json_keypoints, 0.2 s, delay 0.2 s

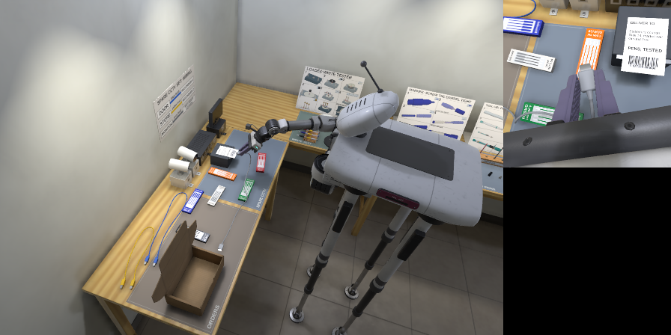R 703 -76 175, 58 34 -74, 51 -86 0, 19. Base. Camera 148 1035 1276, 29 -65 -70, -89 -45 6
{"arm": {"points": [633.4, -117.1, 263.6, 693.3, -59.2, 175.1, 713.0, -92.6, 175.0]}, "base": [0.0, 0.0, 0.000]}

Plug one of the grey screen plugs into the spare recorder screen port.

{"arm": {"points": [662.6, -202.5, 240.6, 737.0, -169.0, 152.0, 743.1, -188.1, 152.2]}, "base": [-0.1, 0.2, 0.000]}
